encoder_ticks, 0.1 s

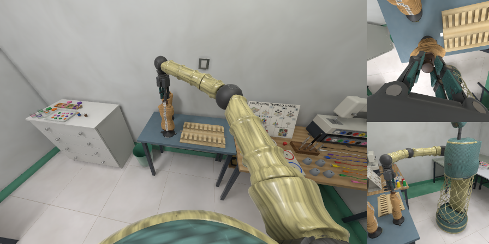R joints 94 13 95 53 90 97 -93, 970 -26 379, 0 0 -100, -73 -68 0, 25. Torso joints 722. Base. Head -10 40. Camera 133 -16 822, 75 -14 -64, -18 -98 0
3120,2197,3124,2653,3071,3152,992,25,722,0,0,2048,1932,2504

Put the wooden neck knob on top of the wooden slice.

3120,2197,3122,2653,3076,3146,1191,0,722,0,0,2048,1932,2504
